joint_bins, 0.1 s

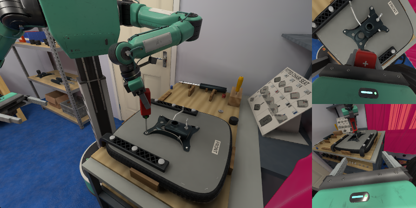R joints -56 30 27 129 -62 48 -89, 291 -318 228, 63 73 -26, 76 -65 -1, 110. L joints 80 19 -99 104 68 -99 151, 524 65 238, 16 32 -93, 90 -44 0, 42. Torso joints 806. Base. Camera 947 -195 523, -70 51 -51, 59 80 -1

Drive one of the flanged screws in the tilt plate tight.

128 128 128 128 128 128 128 255 128 128 128 128 128 128 128 74 128 128 128 128
